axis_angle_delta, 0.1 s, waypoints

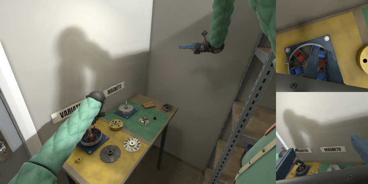R 663 -411 518, 80 59 -7, 58 -80 -14, 110. L 849 173 108, 42 0 -91, -29 -95 -13, 14. Base. Camera 231 433 624, 62 -64 -44, -70 -71 4

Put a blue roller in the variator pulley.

right position: 0.0 0.0 0.0; rotation: 0.88 -0.44 -0.19 0.1
left position: -0.1 2.3 -1.9; rotation: 0.59 -0.38 -0.71 1.9; gripper: 0.0
base: -0.1 0.0 0.0
